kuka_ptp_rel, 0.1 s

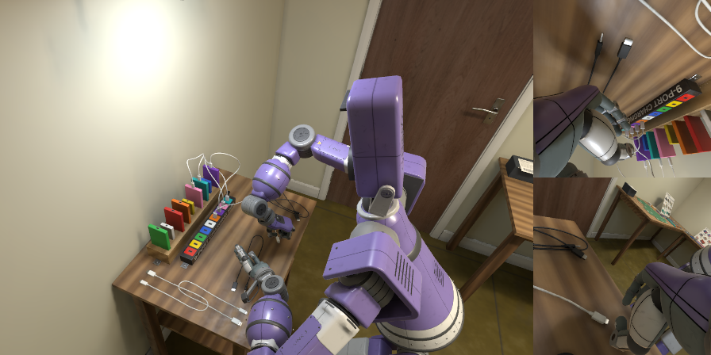R joints 117 23 -119 100 111 -90 -139, 355 -117 48, -3 -1 -100, -85 -52 3, 10, tips 17 29 106, 18 65 108, 6 43 74, -10 40 66. L joints 69 58 -88 131 -24 -36 -82, 449 53 120, 85 -49 22, -2 38 92, 19, tips 15 -30 124, 24 -64 125, 6 -64 125, -10 -40 66. Torso joints 400. Base. Camera 175 666 1049, 24 -71 -66, -92 -38 8

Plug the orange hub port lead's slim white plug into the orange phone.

R: PTP_REL {A1 -0.11, A2 -0.18, A3 0.03, A4 -0.25, A5 0.00, A6 -0.01, A7 -0.05}
R: GRIP(10.1)
L: PTP_REL {A1 -0.69, A2 0.11, A3 0.47, A4 -1.64, A5 -4.23, A6 2.62, A7 -0.92}
L: GRIP(19.2)
